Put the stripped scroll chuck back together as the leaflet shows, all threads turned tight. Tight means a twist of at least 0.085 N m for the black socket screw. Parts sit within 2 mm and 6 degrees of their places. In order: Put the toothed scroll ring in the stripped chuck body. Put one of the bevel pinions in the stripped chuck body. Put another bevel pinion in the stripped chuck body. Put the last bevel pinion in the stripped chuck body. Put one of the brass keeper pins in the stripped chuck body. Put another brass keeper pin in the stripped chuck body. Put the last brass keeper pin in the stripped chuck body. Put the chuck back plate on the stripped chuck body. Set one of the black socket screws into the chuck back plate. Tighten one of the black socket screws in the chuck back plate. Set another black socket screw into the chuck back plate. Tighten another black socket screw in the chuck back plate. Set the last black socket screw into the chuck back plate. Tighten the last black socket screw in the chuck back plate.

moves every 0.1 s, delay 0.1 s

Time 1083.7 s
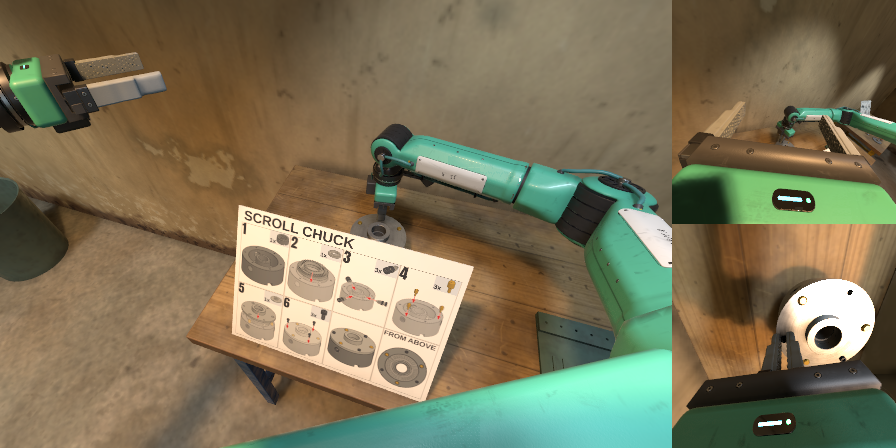C550 R530655388500600499476499403009e604591332 L441545354580507559560486421110e351591258

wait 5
R499497499
hold
hold
R499497499500492501510
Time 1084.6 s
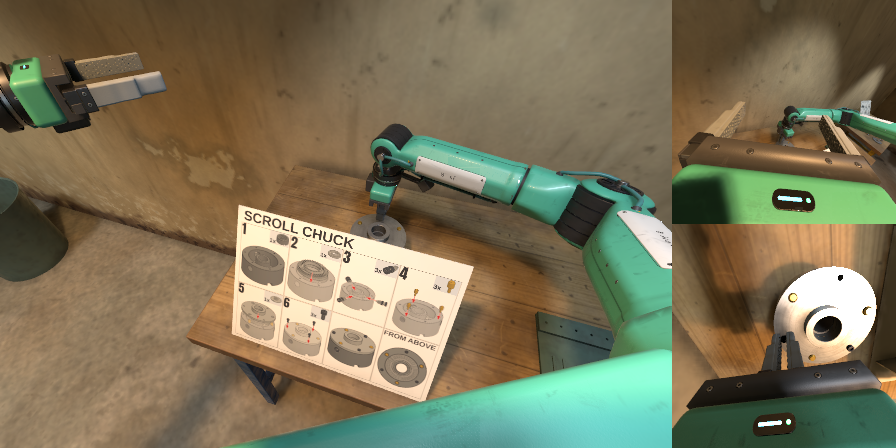C550 R530655388500600499464499407009e603591331 L441545354580507559560486421110e351591258

R499497499501481501508
R501499499501464501500
R501500499500450500500e499491504
R501500499500443500500
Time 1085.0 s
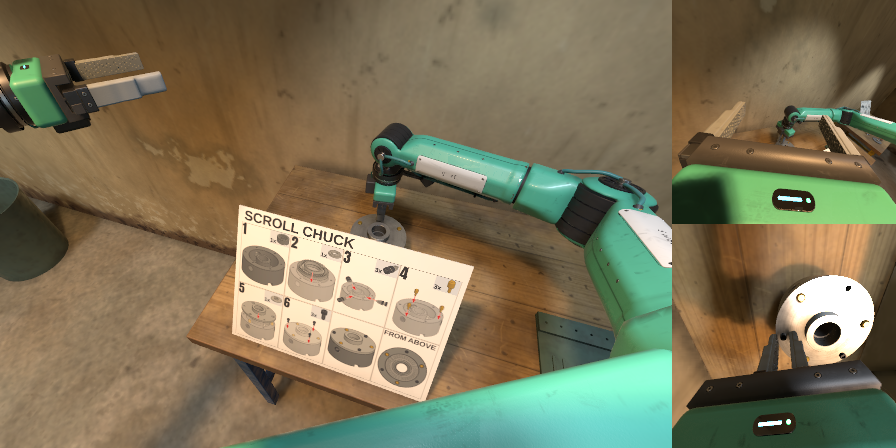C550 R529654388499600499492499400017e604590332 L441545354580506559560486421110e351591258

R501499499500440501500
R501499498500440501500
R501499498500440501500
R501499499500440501500
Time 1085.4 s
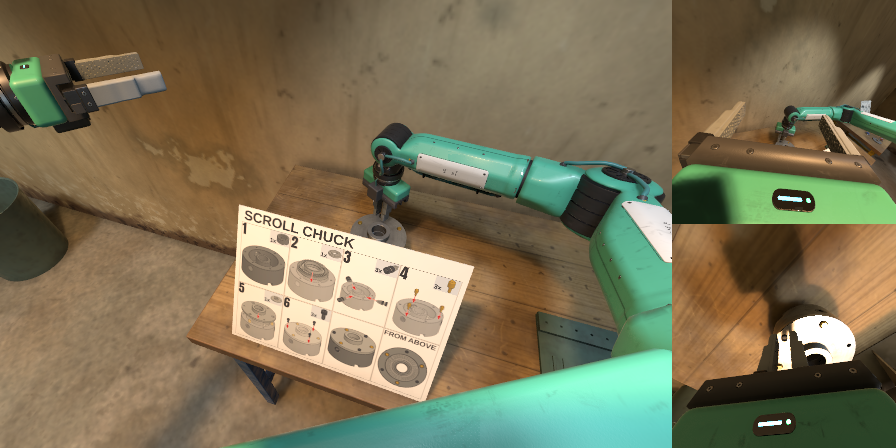C550 R530654388500600499570499429017e604586333 L441545354580506559560486421110e351591258

R501500499501440501500
R500499499501441501500
R500499499500441501500
R500498499500440501500e497491504
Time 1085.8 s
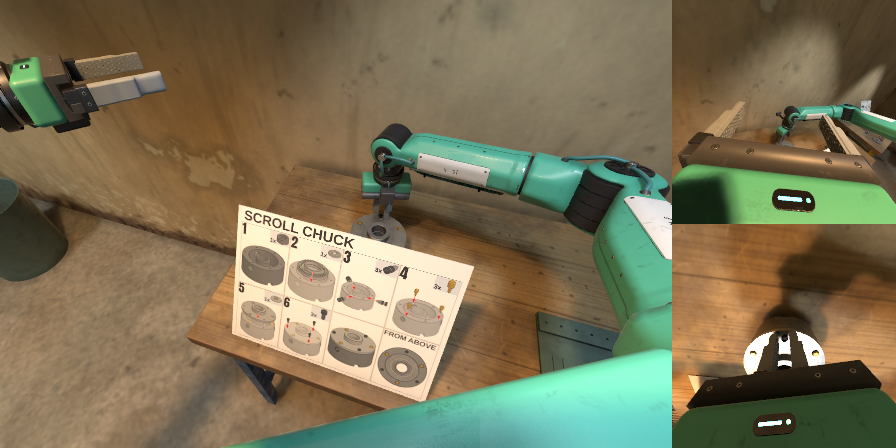C550 R530654388500600499600500509017e604584334 L441545354580506559560486421110e351591258

R501499499500440501500
R501499500500440501500
R501500499500441501500
R500499499500441501500
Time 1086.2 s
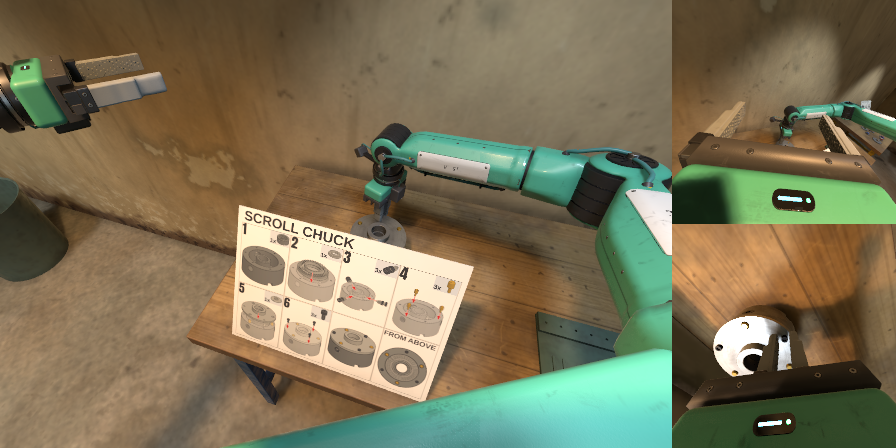C550 R530654388500600499565501576017e604581335 L441545354580506559560486421110e351591258

R500499499500440501500
R500499499500440502500
R501499499500441502500
R501499499501440501500
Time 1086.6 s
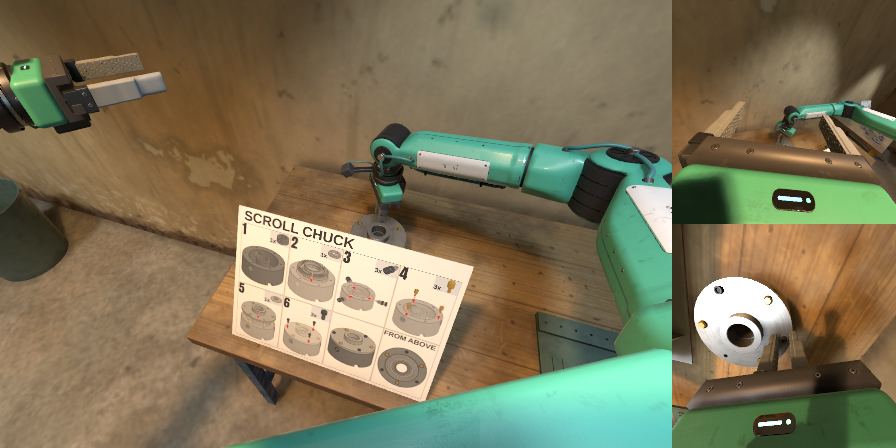C550 R529654388500600499472501596017e604579335 L441545354580506559560486421110e351591258

R501499499501440501500
R500499499500440501500e497493503
R500499499500440501500
R500499499500441501500
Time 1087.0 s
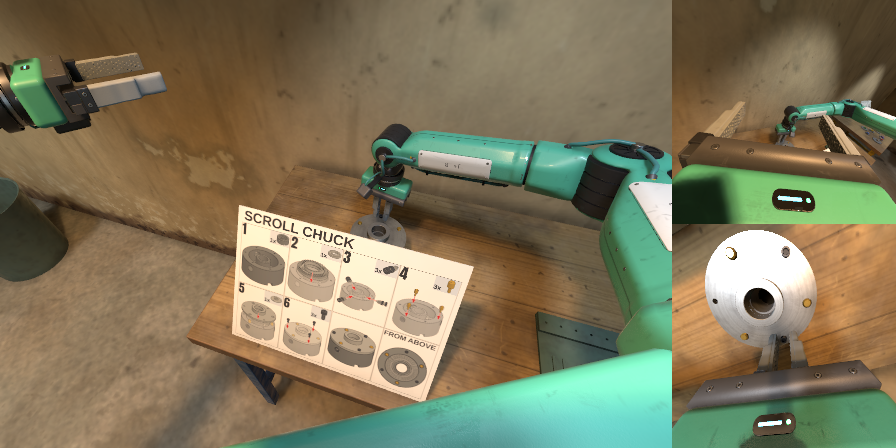C550 R530655388499600499413500549017e604577336 L441545354580506559560486421110e351591258

R501499498500441501500
R501499499501440501500
R501499499501444501500
R500499499500465500500
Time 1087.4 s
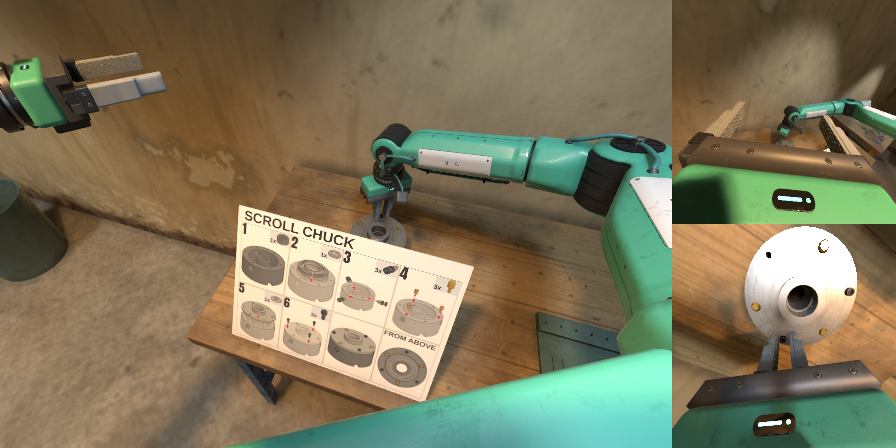C550 R530654388499600499411499454017e604575336 L441545354580506559560486421110e351591258

R500499499500487500500
hold
R501499499
hold
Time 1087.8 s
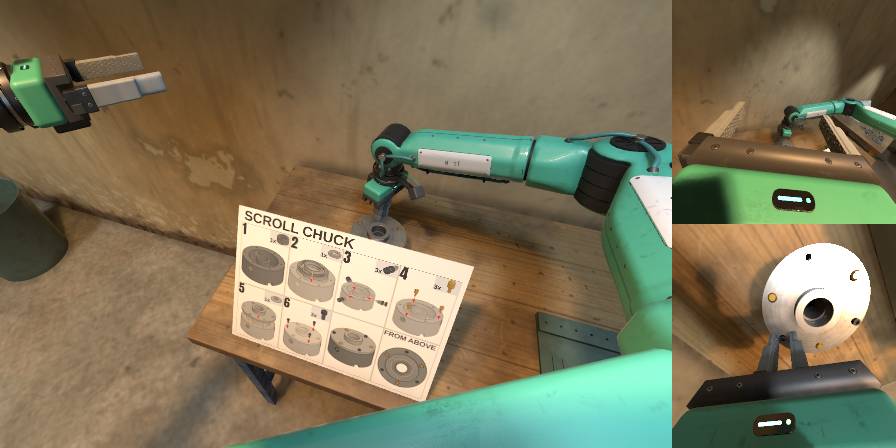C550 R530654388500600499429499429017e604575336 L441545354580506559560486421110e351591258

hold
hold
R501500499
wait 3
R500499499500508500483
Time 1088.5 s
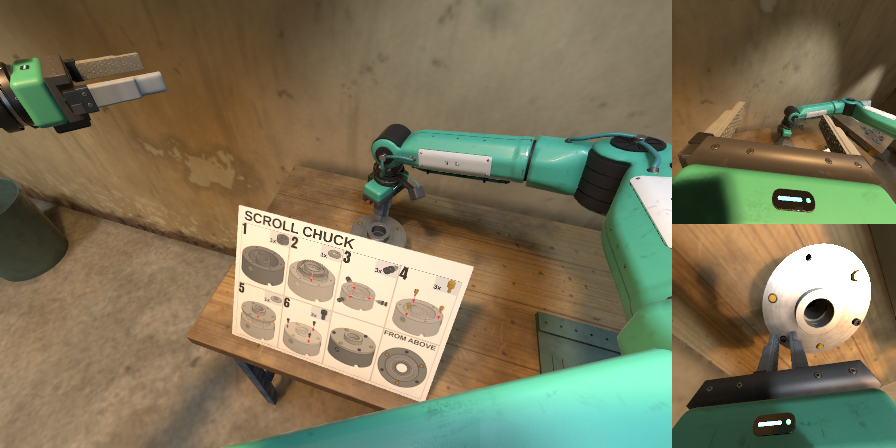C550 R530655388500600499429499429017e604575336 L441545354580506559560486421110e351591258

R500499500500518500500
R500499499500535499500
R500499499500551499500
R500499499500558499500e497503501
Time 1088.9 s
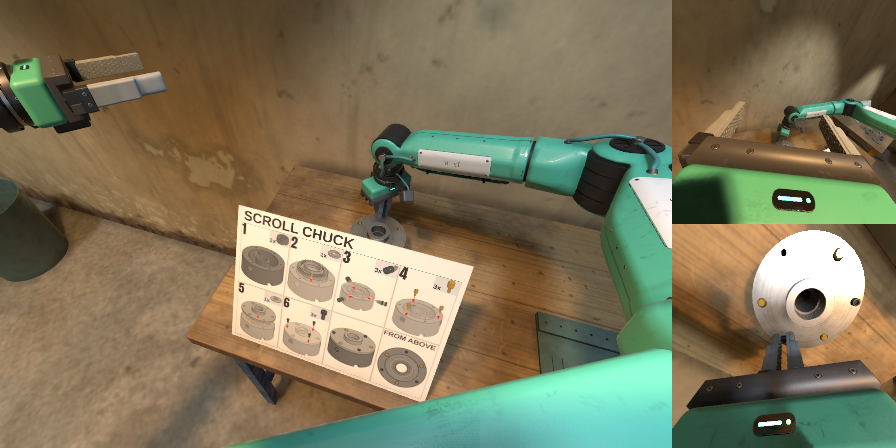C550 R530655388500600499408500460009e604576336 L441545354580507559560486421110e351591258

R500499499500559499500
R500499499500560500500
R500499499500560500500
R500499499500560499500
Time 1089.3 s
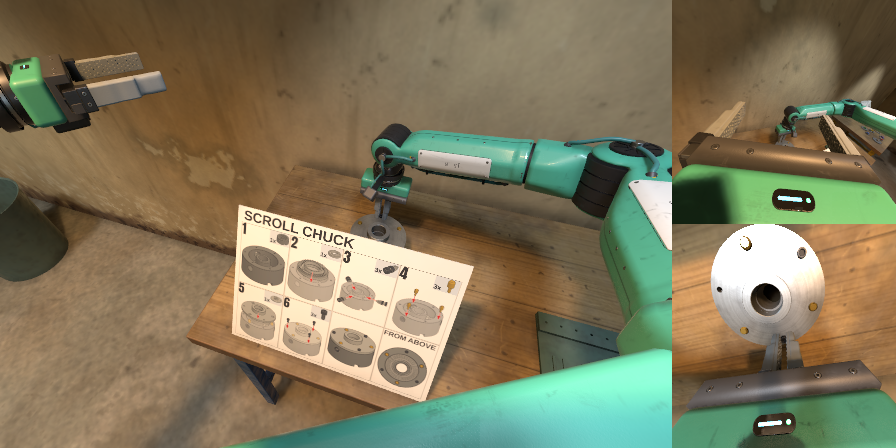C550 R530655388500600499406500535009e604577336 L441545354580507559560486421110e351591258

R500499499500559499500
R500499499500560499500
R500499499500560499500e498503500
R500498499500560499500
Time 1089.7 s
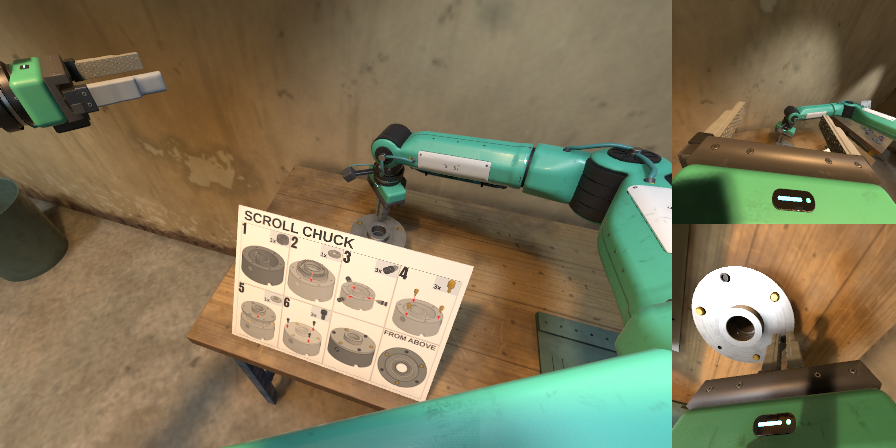C550 R530655388500600499478501598009e604579335 L441545354580507559560486421110e351591258

R500498499500559499500
R500498499500559500500
R500498499500560500500
R500498499500560499500
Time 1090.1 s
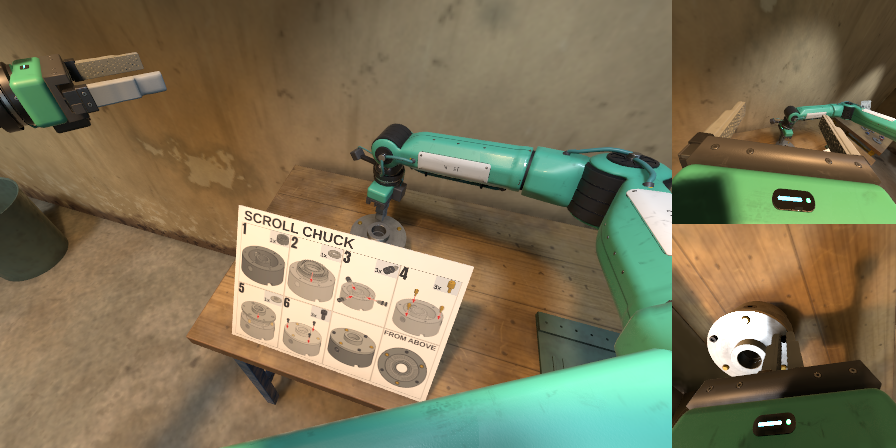C550 R530655388500600499552501585008e604581334 L441545354580507559560486421110e351591258

R500498499500560499500
R500498499500560499500
R500498499500560499500e497504500
R500498499500560499500
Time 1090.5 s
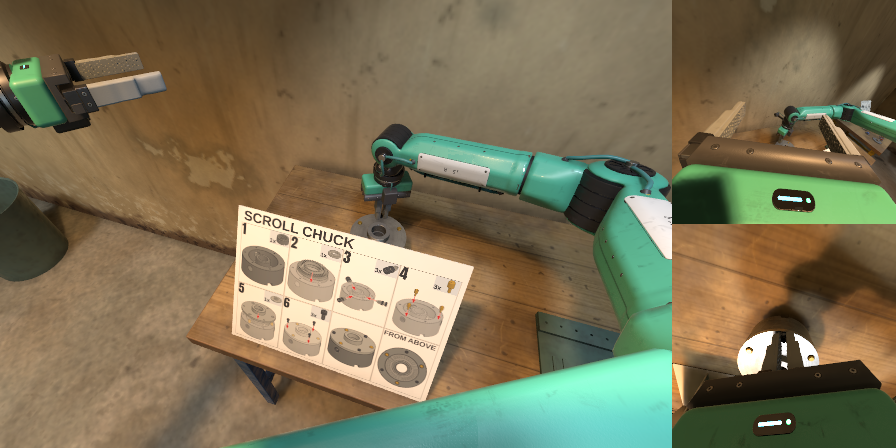C550 R530655388500600499600500503008e604584334 L441545354580507559560486421110e351591258

R500498499500559499500
R500498499500559499500
R500498499500560499500
R500498499500560499500
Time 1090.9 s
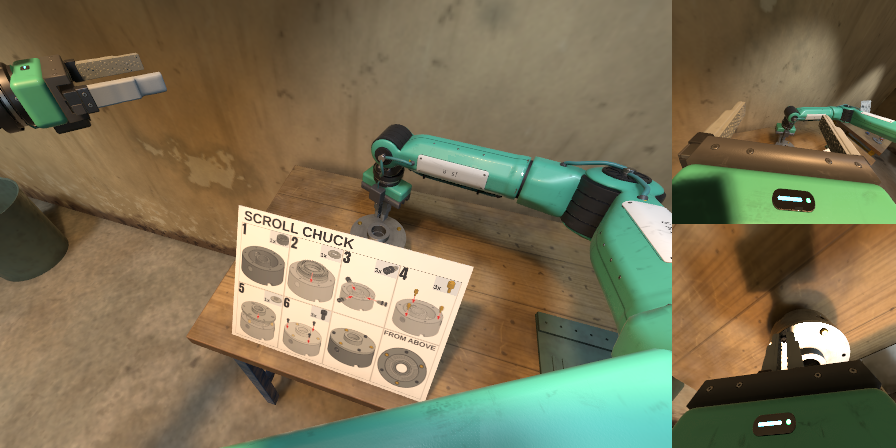C550 R530655388500600499566499425008e604587333 L441545354580507559560486421110e351591258

R499498499500560500500
R499498499500559500500e497505500
R499498499500556500500
R500498499500536500500
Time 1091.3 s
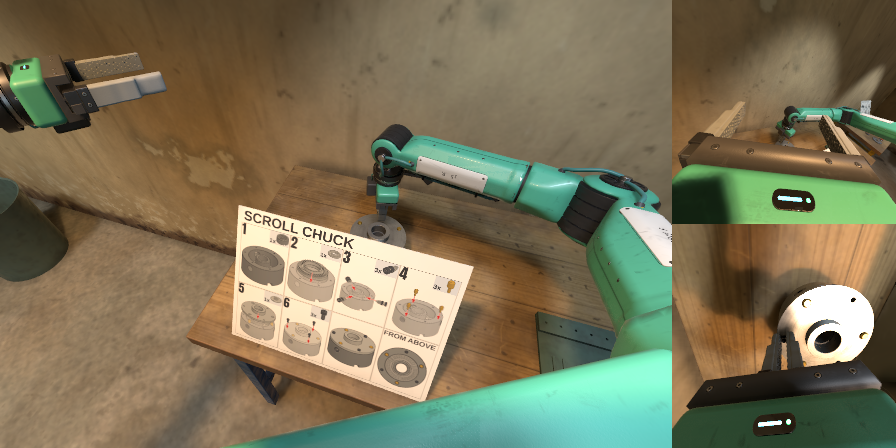C550 R530655388500600499495499400008e604589332 L441545354580507559560486421110e351591258

hold
hold
R500498499500500500500
R499498499500499500510
R499498499500492500508
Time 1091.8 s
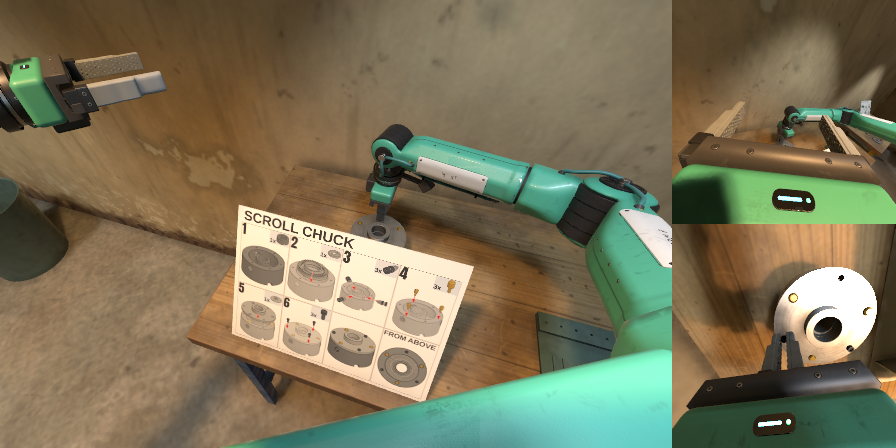C550 R530655388500600499464499407008e604590332 L441545354580507559560486421110e351591258

R500498499500482500500
R501499499500465500500
R501499499500450501500
R501500499500442501500
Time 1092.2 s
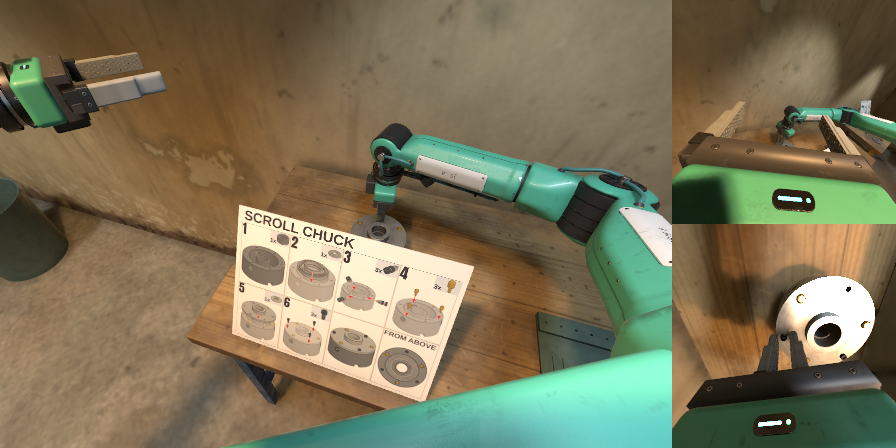C550 R530654388500600499492499400016e604589332 L441545354580506559560486421110e351591258

R501500499500440501500
R501499499500440501500
R501499499500440501500
R500499499501441501500
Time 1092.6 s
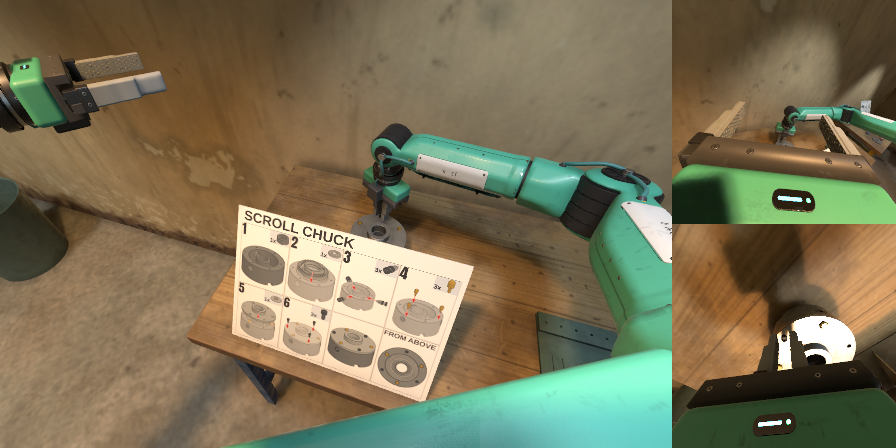C550 R530655388500600499571499429016e604587333 L441545354580506559560486421110e351591258

R500499499501441501500e499491503
R501499499500440501500
R501498499500440501500
R500499498500440501500
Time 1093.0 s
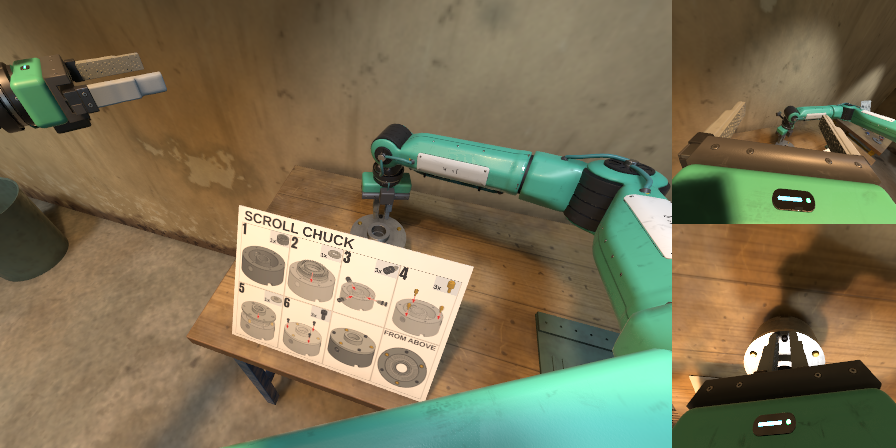C550 R530655388500600499600500498016e604583334 L441545354580506559560486421110e351591258

R500499499501440501500
R501499499501441501500
R501499499500441501500
R500499499500440501500
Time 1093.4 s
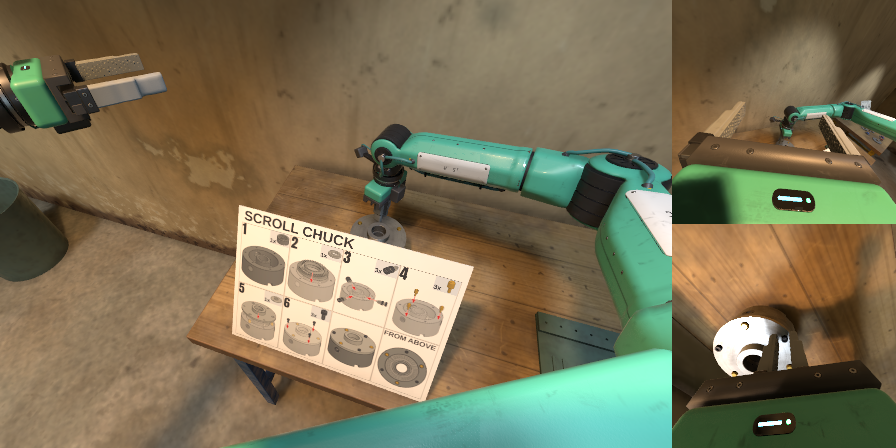C550 R530655388500600499557501582016e604581335 L441545354580506559560486421110e351591258

R500499499500440501500
R501499499500440501500
R501499499500440501500e498492503
R500499499500441501500
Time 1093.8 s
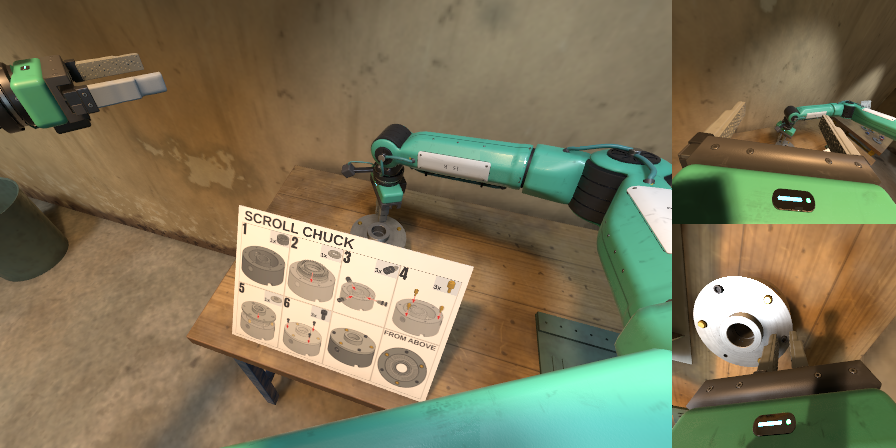C550 R530655388500600499472501596016e604579335 L441545354580506559560486421110e351591258

R500499499500441501500
R500499499500440501500
R501499499500440501500
R501499499500440501500
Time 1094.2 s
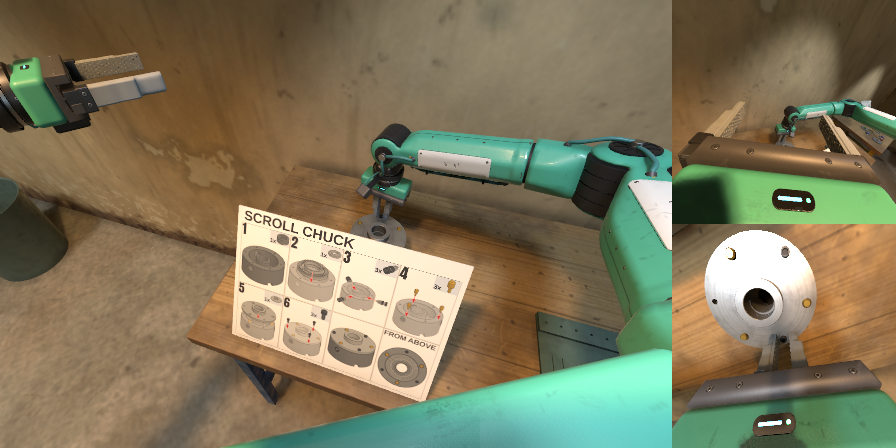C550 R530654388500600499408500540016e604577336 L441545354580506559560486421110e351591258

R501499499500440501500
R500499499500441501500
R500499499501445501500
R500499499501465501500
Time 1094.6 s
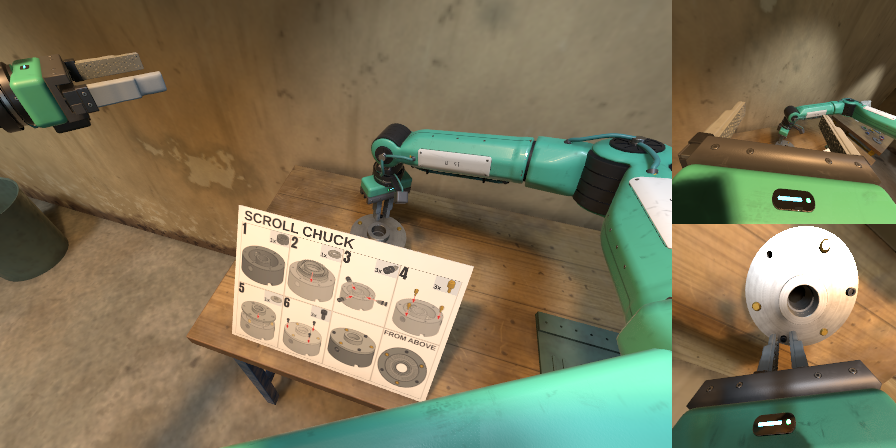C550 R530655388500600498411499455016e604576336 L441545354580506559560486421110e351591258

R501499499500487500500
hold
R500499499500500500500
R500499499500501500484
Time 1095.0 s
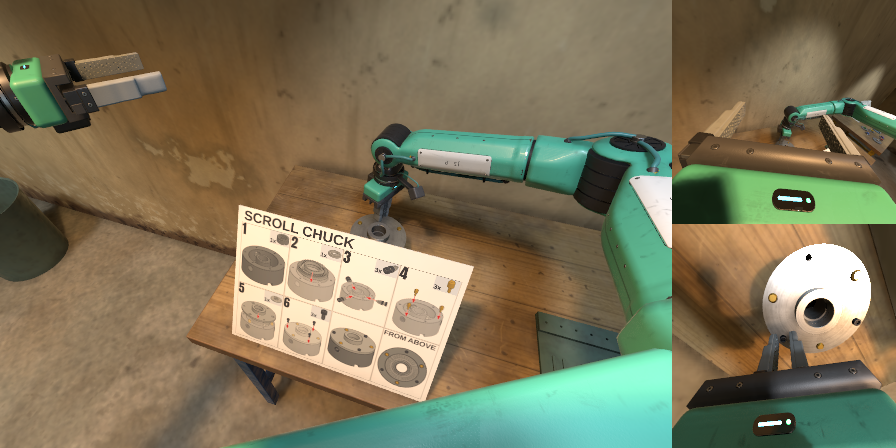C550 R530654388500600499429499429016e604575336 L441545354580506559560486421110e351591258

R501499499500508500500
R500499498500517500500
R500500498500533500500
R500500498500547500500e498501501
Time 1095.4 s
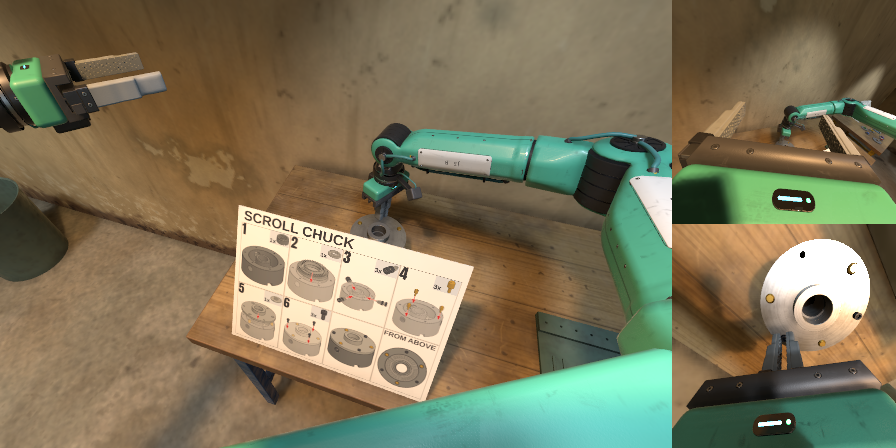C550 R530654388500600499421499438008e604575336 L441545354580507559560486421110e351591258

R500499498500554499500
R500499498499556499500
R500499498499556499500
R500499498500555500500
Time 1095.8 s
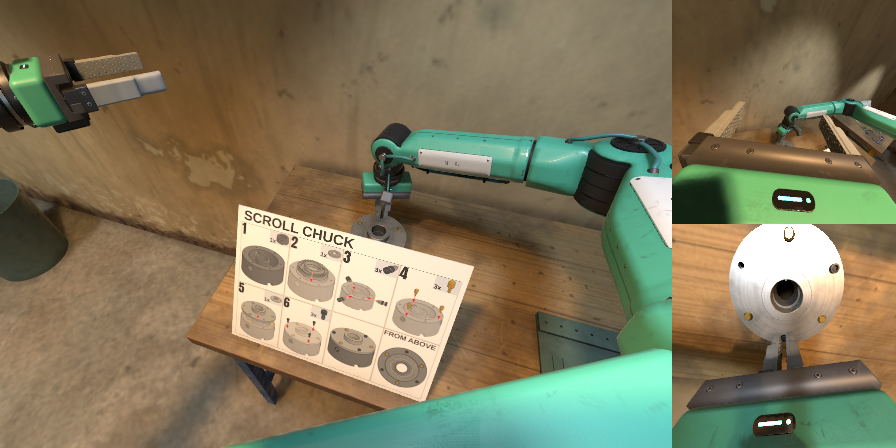C550 R530654388500600499400500508008e604576336 L441545354580507559560486421110e351591258

R500499498500555499500
R500499498500555499500
R499499498500555499500
R499499498500555500500
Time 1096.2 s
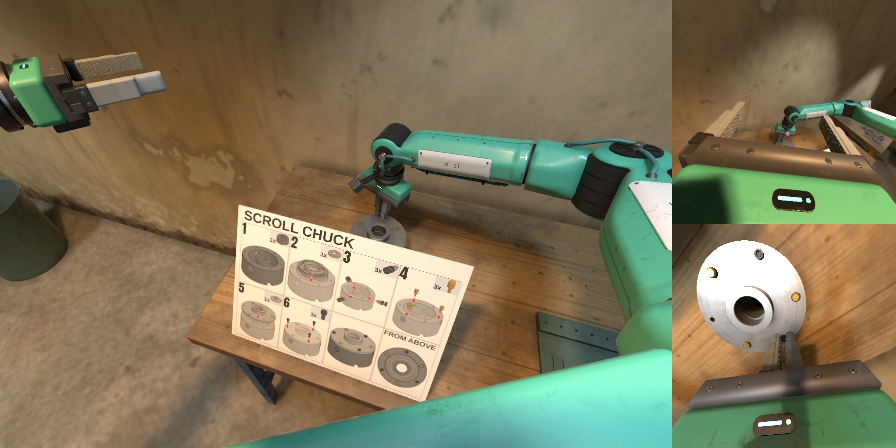C550 R530654388500600499430501571008e604578335 L441545354580507559560486421110e351591258

R499499499500555500500
R499499499500555500500
R500499499500556500500
R500499499500556500500e498503500
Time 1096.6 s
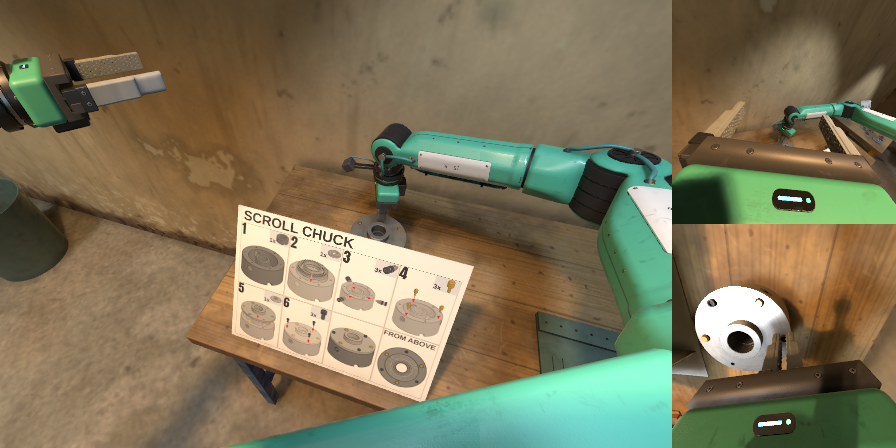C550 R530654388500600499513501599008e604580335 L441545354580507559560486421110e351591258

R500499499499555499500
R499499499499555499500
R499499499500555499500
R499499499500551499500
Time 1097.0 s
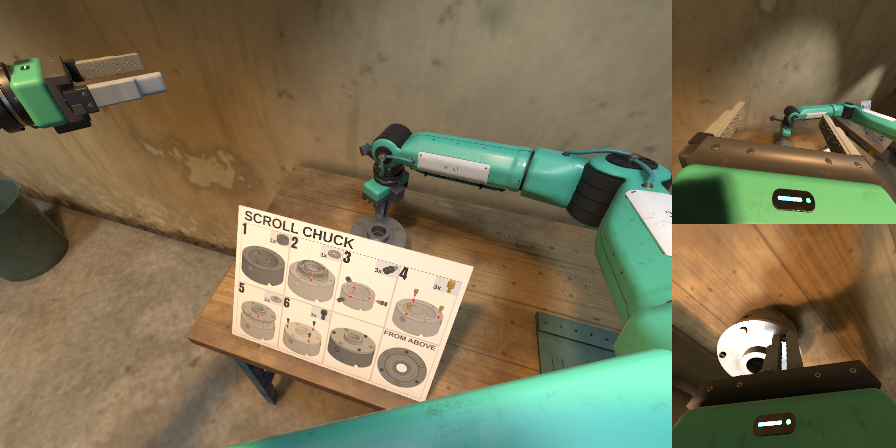C550 R530655388500600498581501558008e604582335 L441545354580507559560486421110e351591258

R500499499500533500500
hold
hold
hold
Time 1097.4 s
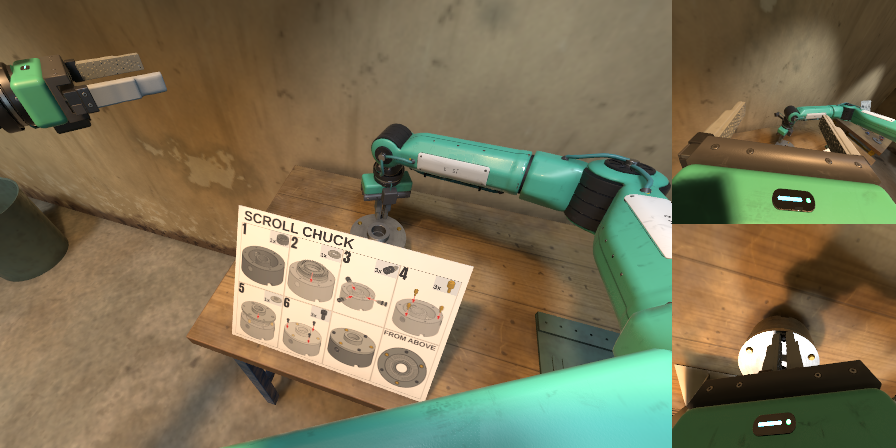C550 R530655388500600499599500512008e604584334 L441545354580507559560486421110e351591258

R500499499500492500510
R500499499500482500500
R500499499501468501500
R500499499501455501500
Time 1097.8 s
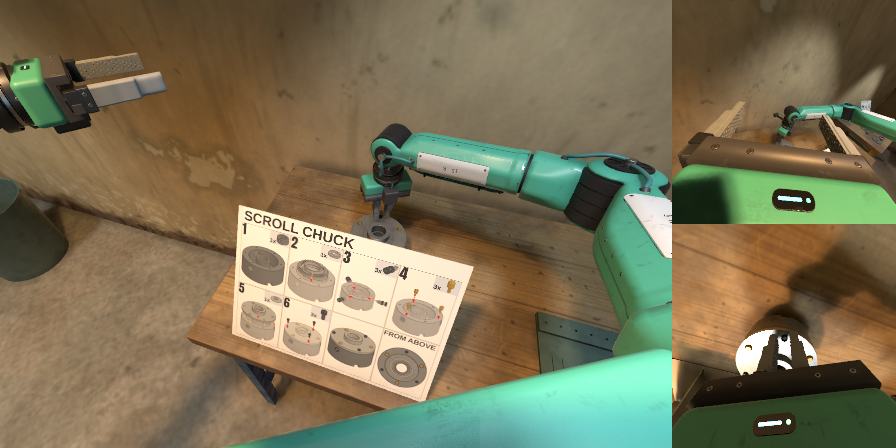C550 R530655388500600498598500520018e604583334 L441545354580507559560486421110e351591258

R501499499500448501500
R501499499500447501500
R501500499500448501500
R500500499500448501500e498492503
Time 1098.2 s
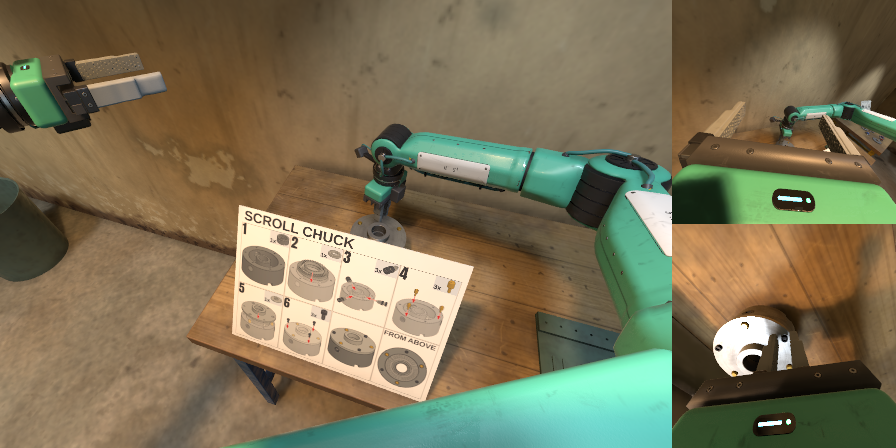C550 R530655388500600499557501582018e604582335 L441545354580506559560486421110e351591258

R500499499500447501500
R501499499501451501500
R501500499500469501500
hold
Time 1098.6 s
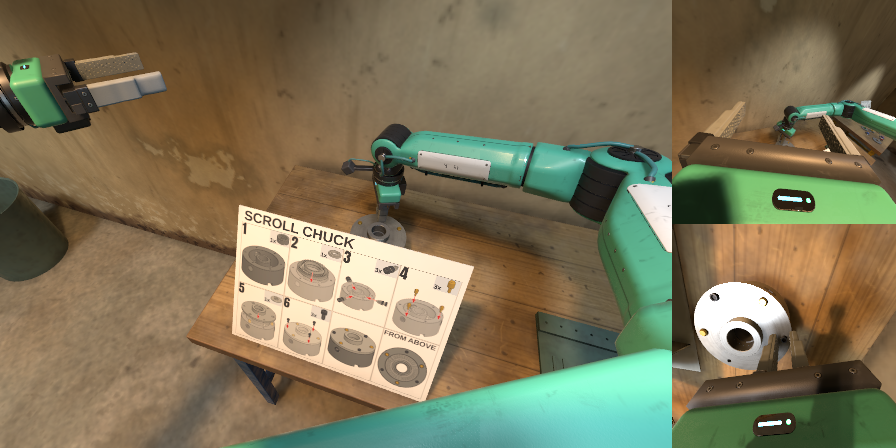C550 R530655388500600499486501599018e604579335 L441545354580506559560486421110e351591258

R500499499500498500500
hold
R500499499500502500482
R500499499500508500500
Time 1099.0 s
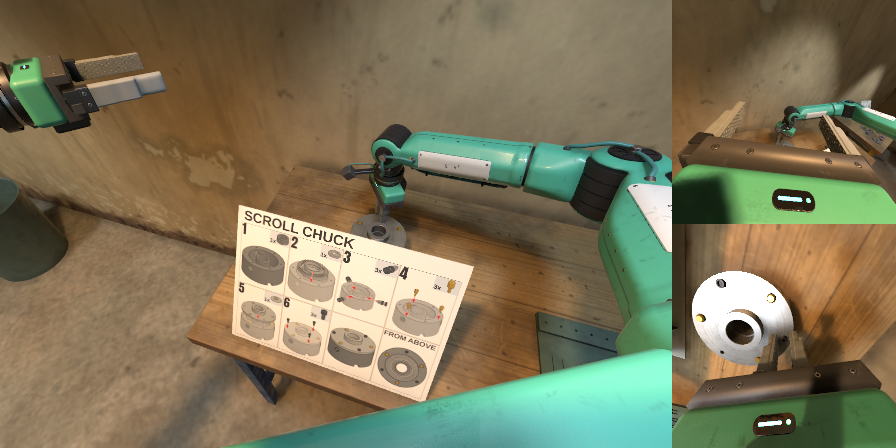C550 R530655388500600499475501597018e604579335 L441545354580507559560486421110e351591258

R500499499500517500500
R500499499500532499500
R501499499500546499500
R501499499500553499500
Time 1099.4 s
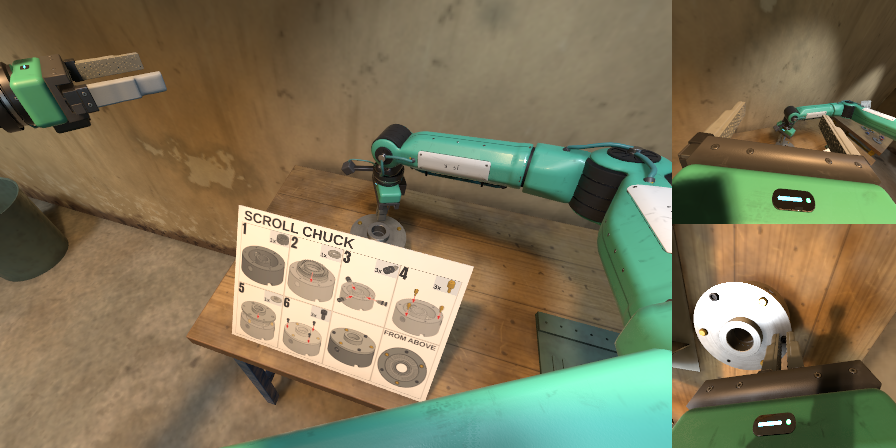C550 R530655388500600499501501600009e604579335 L441545354580507559560486421110e351591258

R501499499500554499500
R500499499500554499500
R500499499500550499500
R500499498500532500500
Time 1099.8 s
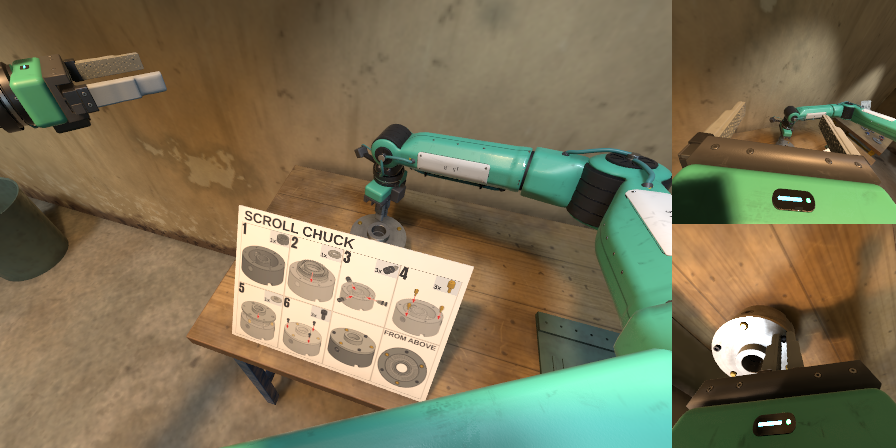C550 R530655388500600499572501570008e604582335 L441545354580506559560486421110e351591258

hold
hold
hold
R500499498500522500500
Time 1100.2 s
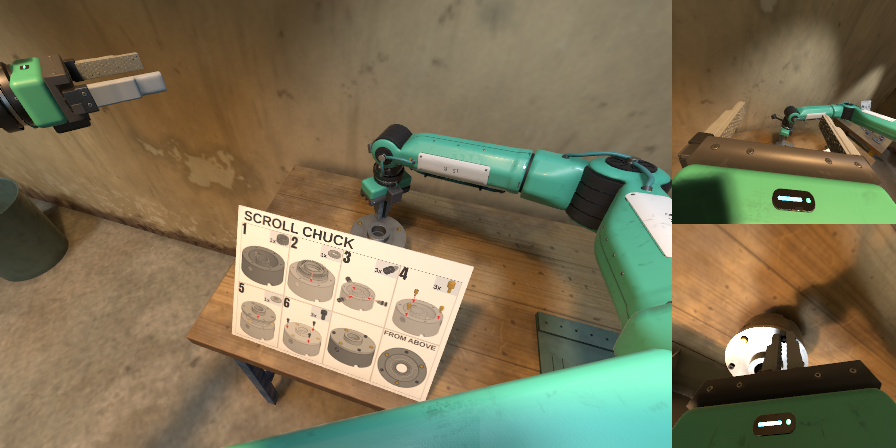C550 R530655388500600499588501547008e604583334 L441545354580507559560486421110e351591258

R500499498500544499500
R500499499499554499500
R500499499499555500500e497504500
R500499499500555500500
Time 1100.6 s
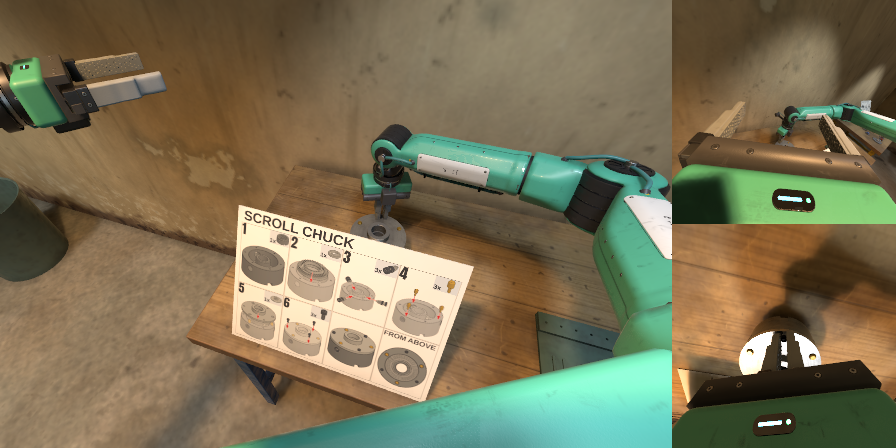C550 R530655388500600499600500498009e604584334 L441545354580507559560486421110e351591258

R500499499500555499500
R500499499500555499500
R500499499500551499500
R500499499500532500500
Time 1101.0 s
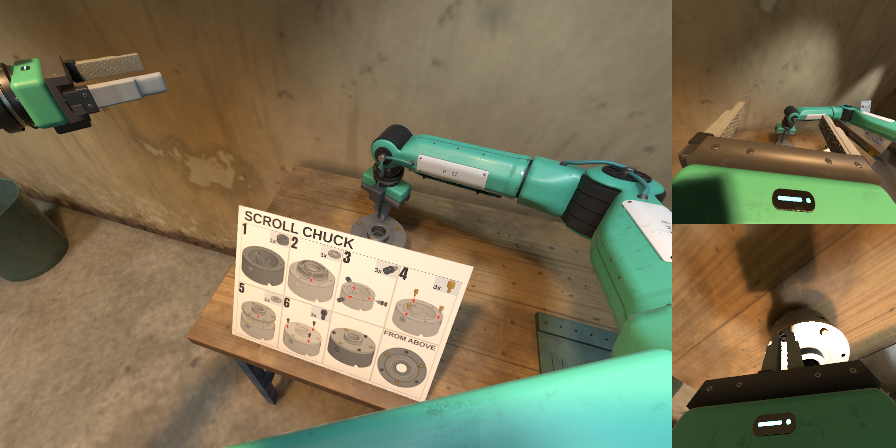C550 R530655388500600499568499426009e604587333 L441545354580507559560486421110e351591258

R500499499500512500500
hold
hold
R501499499500500500510
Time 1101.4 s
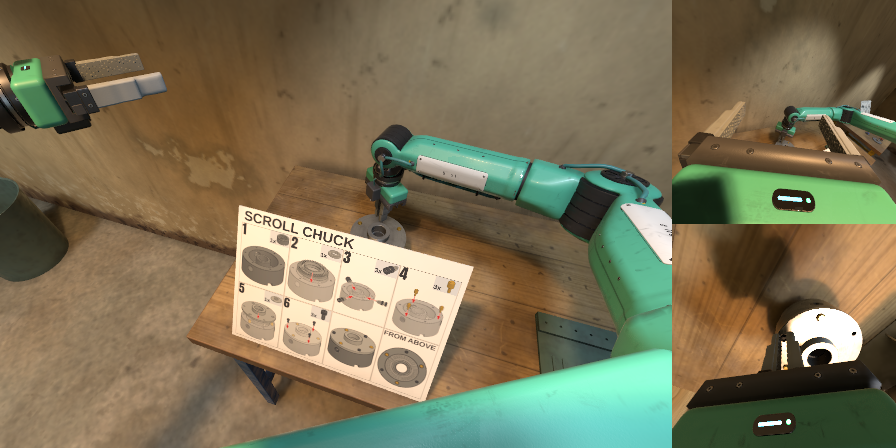C550 R530655388500600499544499410009e604588333 L441545354580507559560486421110e351591258

hold
hold
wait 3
R500498499
R500496499
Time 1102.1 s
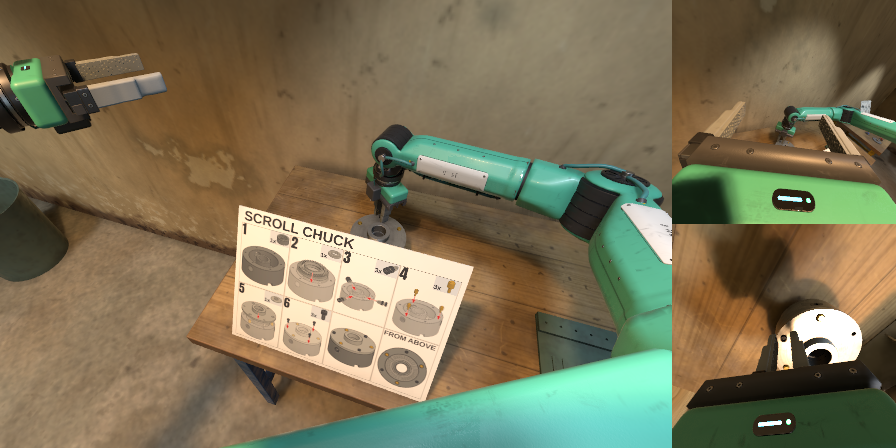C550 R530655388500600499544499410019e604588333 L441545354580506559560486421110e351591258

R501491499
R502485498
R507481495500498500500
R514482491500495500500
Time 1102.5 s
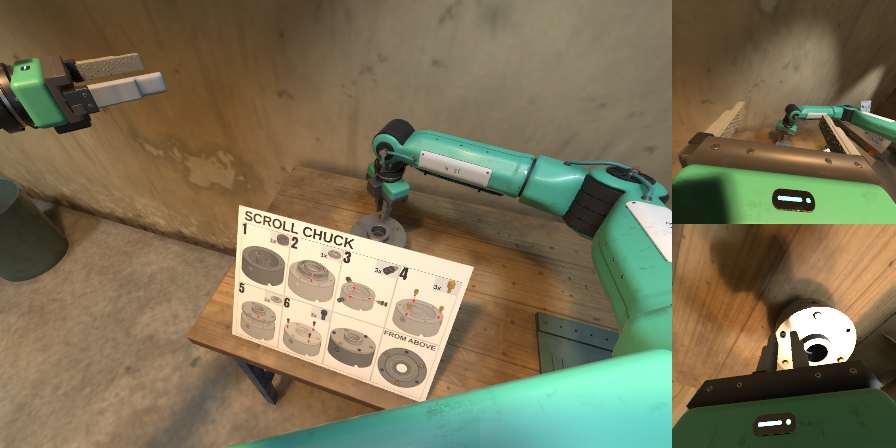C550 R530651388500600499545499410019e605586333 L441545354580506559560486421110e351591258

R524486485500491500500
R534490478500489500500
R541495473500487500500
R545498471500486500500
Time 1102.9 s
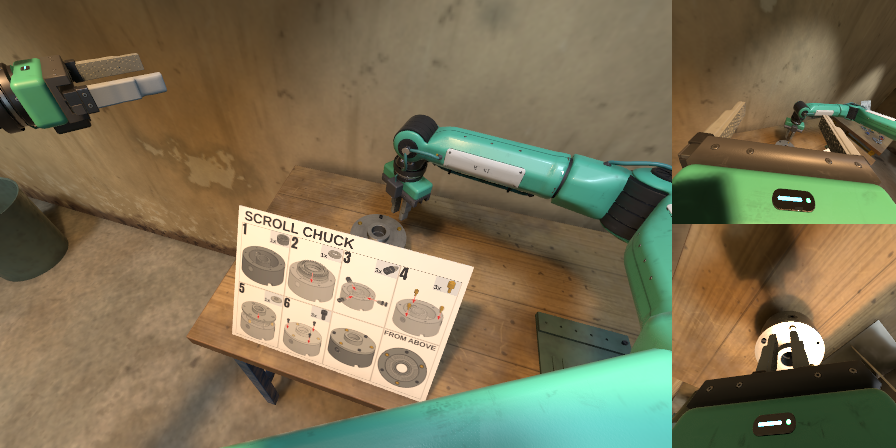C550 R542646381500600499556499417019e615583328 L441545354580506559560486421110e351591258

R547501470500485500500
R547502470500485501500
R546503470500485501500
R546503470500486500500
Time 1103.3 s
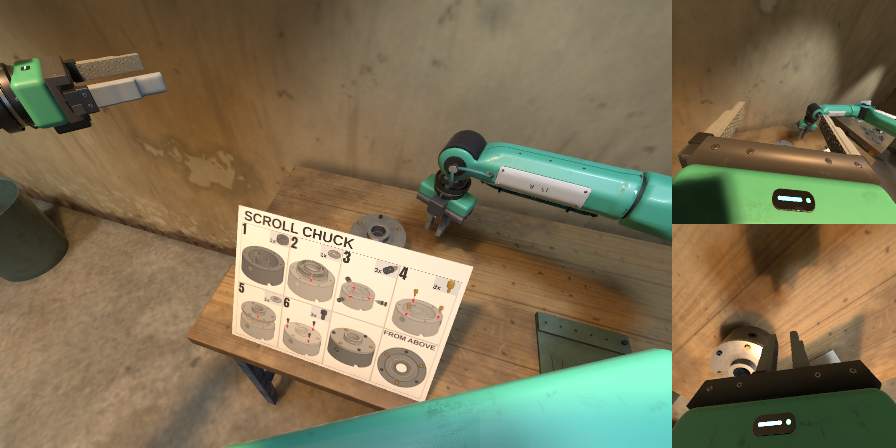C550 R561646369499600500573500432019e633579314 L441545354580506559560486421110e351591258

R546504470499486500500
R546504470499485500500
R546504470500485500500
R546503470500486500500
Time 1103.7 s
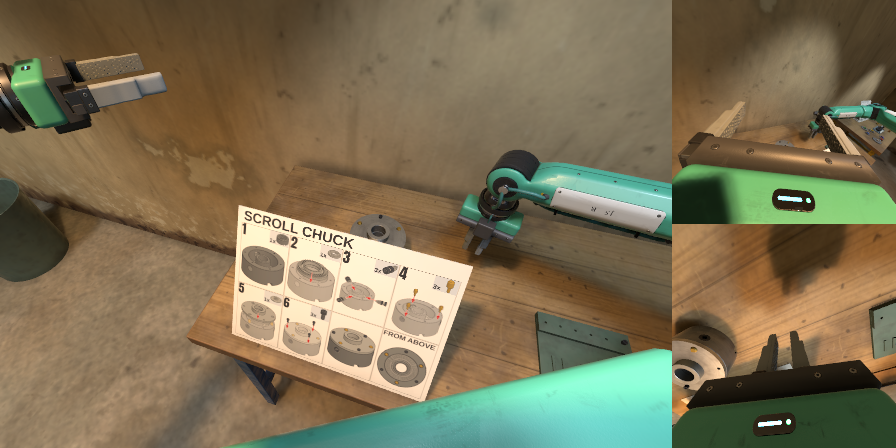C550 R578648358499600499585500447019e647573297 L441545354580506559560486421110e350591258

R546503470500486500500
R546504470500485500500
R545504470500485500500
R546504470500486500500
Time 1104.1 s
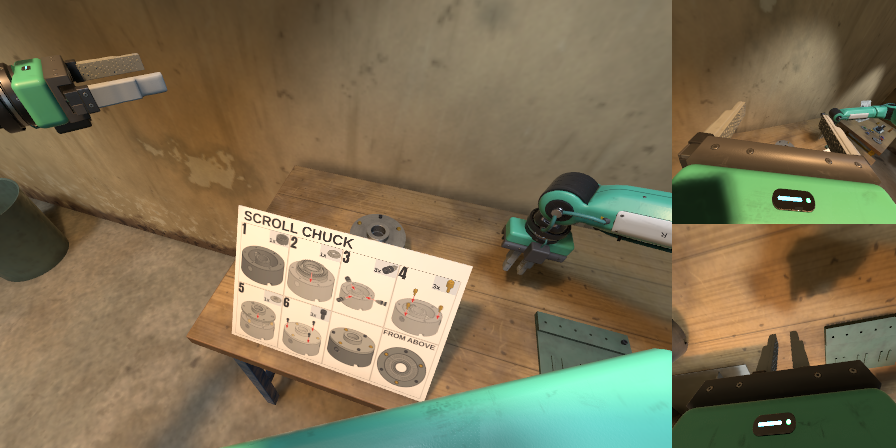C550 R601650344500600500595500469019e656563279 L441545354580507559560486421110e350591258

R546503471500486500500
R546503470500485500500
R545504470500485500500
R545504471501485500500
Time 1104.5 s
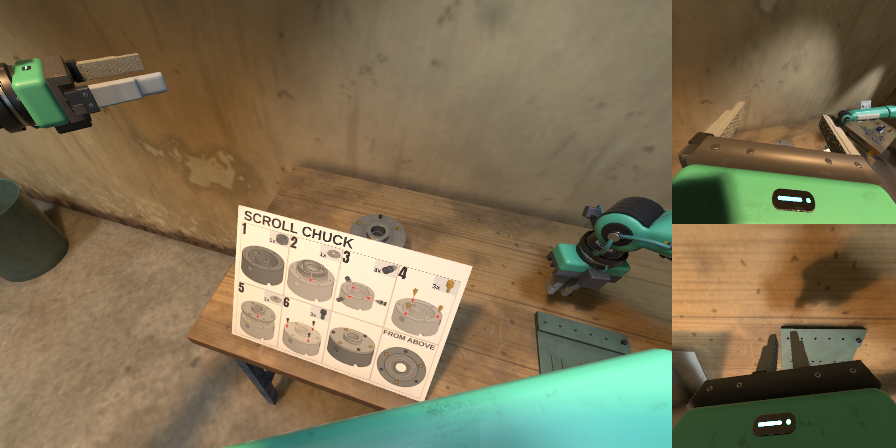C550 R621652332500600500600500491019e660552262 L441545354580507559560486421110e350591259

R545506471501485500500
R546507471500486500500
R543509472500486500500
R539512474500487500500
